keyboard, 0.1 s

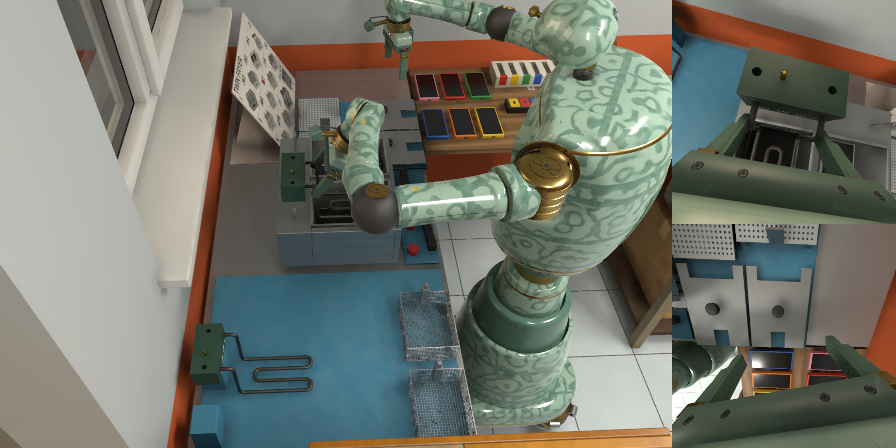R 169 1034 1558, 0 100 0, -30 0 95, 110. L -56 992 1024, -53 85 -2, -4 0 100, 88. Base. Camera 1226, -1 75 66, 100 1 0

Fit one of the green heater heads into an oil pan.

L> f6 x10
